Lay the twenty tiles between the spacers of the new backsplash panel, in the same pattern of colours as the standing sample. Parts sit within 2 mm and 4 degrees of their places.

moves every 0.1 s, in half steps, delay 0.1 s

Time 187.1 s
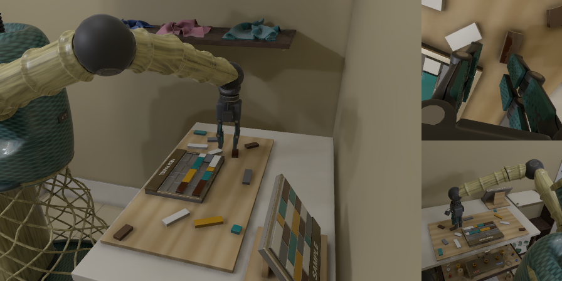C527 R519630516499600500599501486035e453531425

R514516509
hold
hold
hold
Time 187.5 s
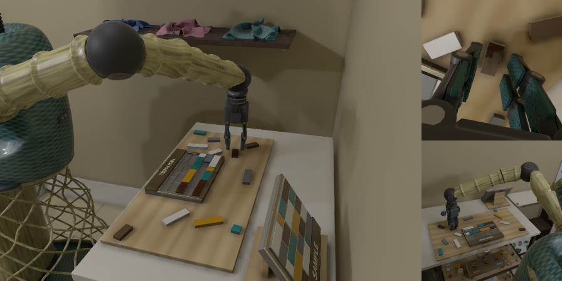C527 R523633519500600500599500489035e455534429

R500518500
R500532500e508522500
R500530500
R502518500
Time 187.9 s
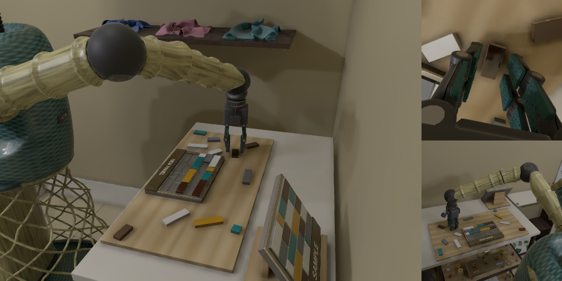C527 R523637519500600500599500489035e456536429

R500506500
hold
R498500500500500500482
hold
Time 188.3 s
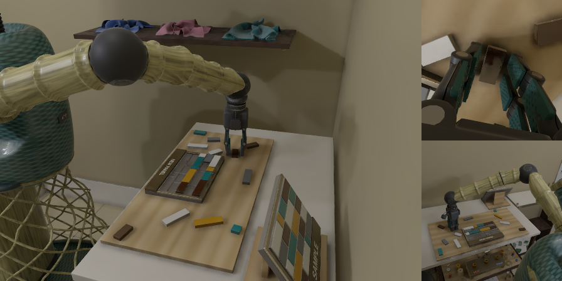C527 R523639519500600500599500489035e456537429

hold
hold
hold
hold
R500476500
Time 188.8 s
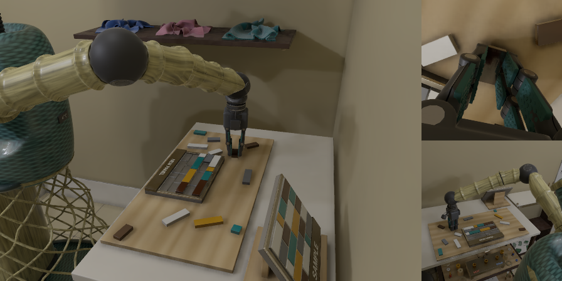C527 R523639519500600500599500489022e456537429

R500454498
R490454490500502500500
R475470477500504500500e481478469
R456484454500508500500e473478448
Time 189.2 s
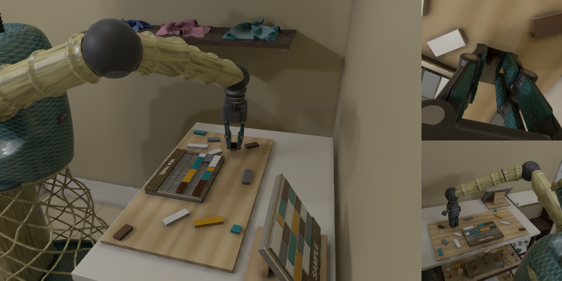C527 R522631517500600500599500488022e454532428

R440494437500512500500e463476432
R432498430500514500500e459478429
R433498432498514502500e457480431
R435498434498514502500
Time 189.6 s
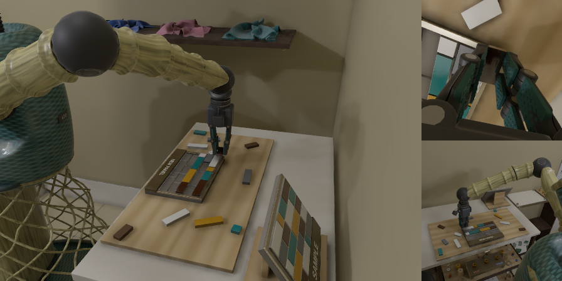C527 R508630504501600500598499480022e446527414

R440500439500514502500
R456508456500510502500
R472518473498506502500
R489516488e498508488
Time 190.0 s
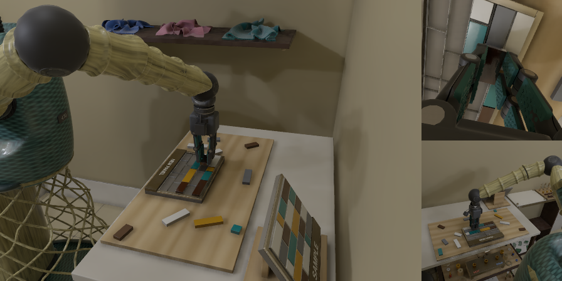C527 R497631493500600501596500471022e437523402

R497506496
hold
hold
hold
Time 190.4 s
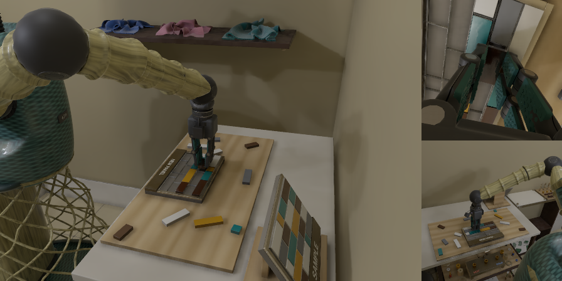C527 R496633492500600500596500470022e437524401

R500506500
R502510500
R500510502
R500506502
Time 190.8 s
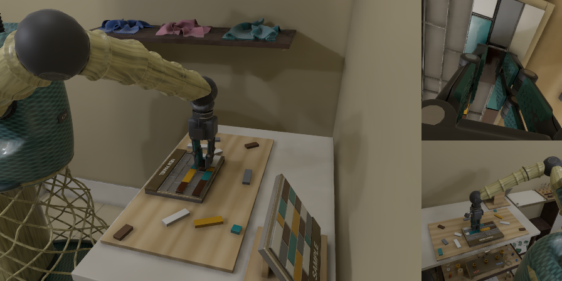C527 R496634492500600500596500470022e437525401

hold
R500502500500500500513
hold
hold
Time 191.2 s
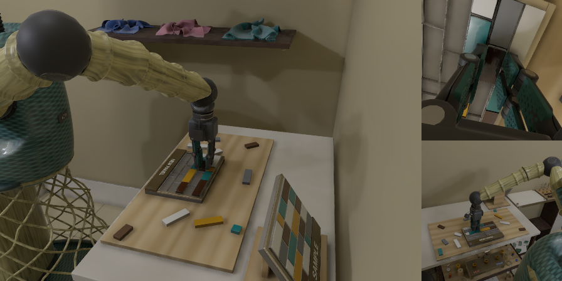C527 R496635492500600500596500471030e437525401

hold
hold
hold
R500484500
R497470496
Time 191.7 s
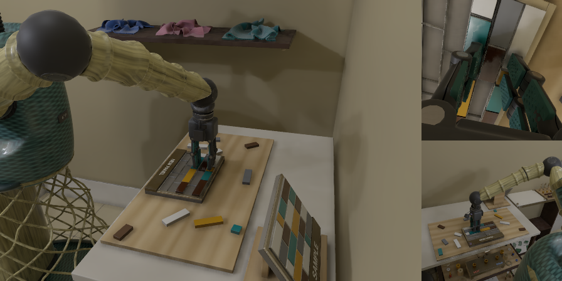C527 R496635492500600500596500471035e438525401

R492472481500506500500
R488486460500512500500e472498463
R480496424500522500500e452500438
R472500395500530500500e435498424
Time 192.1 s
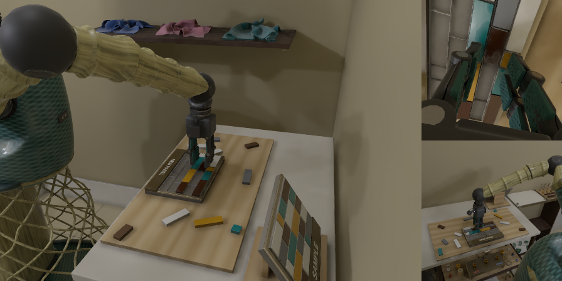C527 R494630485500600500593500464035e433523397

R466496387500534500500e426498417
R464498385500534500500e422502418
R466500387498534500500e421508423
R468500386498534502500e417512425
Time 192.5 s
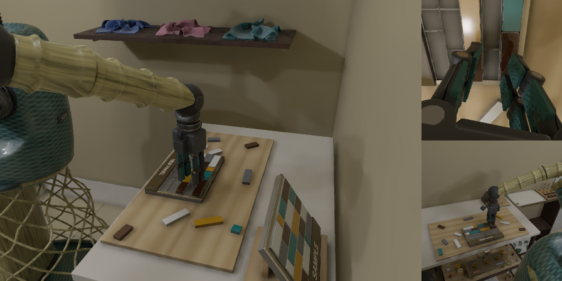C527 R487630460501600501581500442035e417523380

R469500390498532502500e419514433
R471500400498528500500e425516442
R476512425498522500500
R486520454498514500500
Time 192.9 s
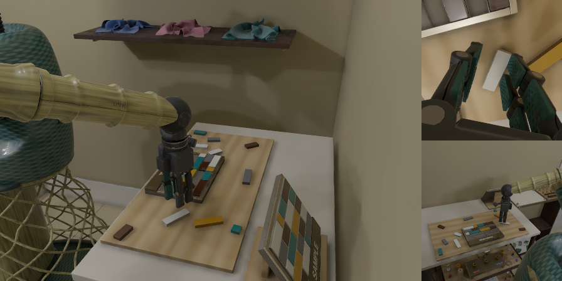C527 R480630438500600501566500425035e399526365

R496516478498508500500
hold
hold
hold
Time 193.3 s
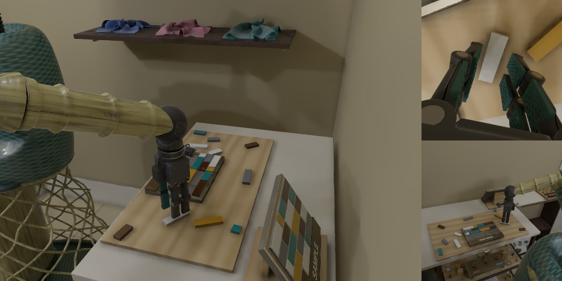C527 R479633433500600500562500422035e395528361

hold
hold
R500516500
R500532500
R500530500
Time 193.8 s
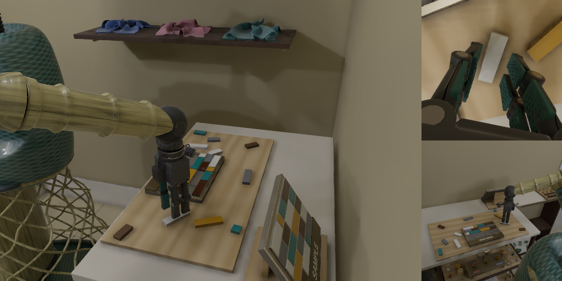C527 R479634433500600500562500422035e395528362

R500518500
R498506502
hold
R500500502
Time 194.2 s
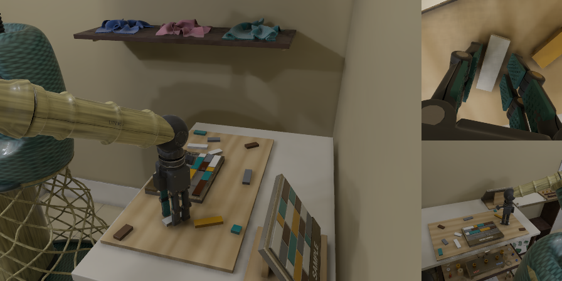C527 R479639433500600500562500422035e397530362

R500500500500500500482e499508496
R500500500
hold
hold
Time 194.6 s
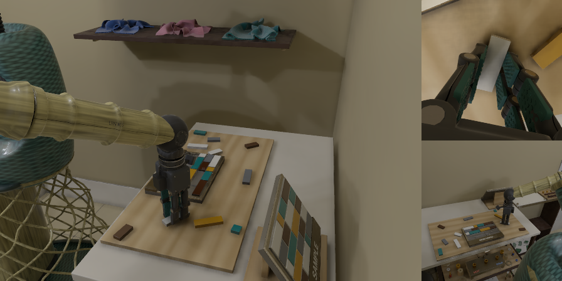C527 R479639433500600500562500422022e397531362

hold
hold
R500476500
R501456504500498500500
R504454522500492500500
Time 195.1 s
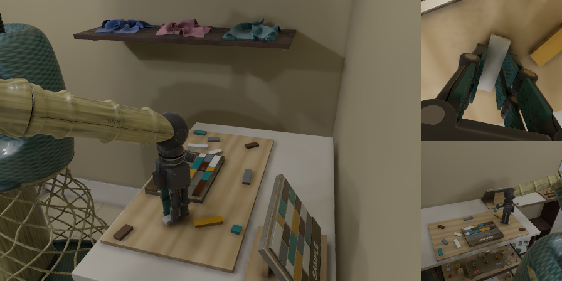C527 R479636433500600500563500422022e396530361

R511466543500484500500e523484520
R521482571500472500500e551484540
R526496597500462502500e573484556
R531500610500458500500e583488566
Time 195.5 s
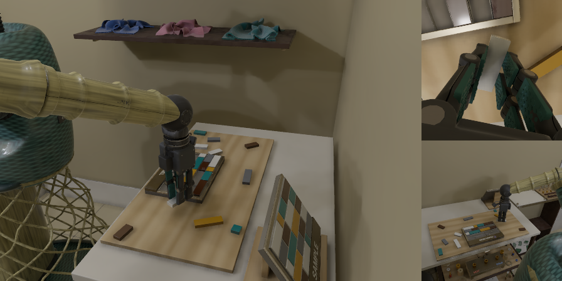C527 R482630445500600500574500433022e401525366

R531498612500458500500e582492569
R528498605502460500500e573496565
R525502593502462500500e561500559
R519510570502472498500e548506545
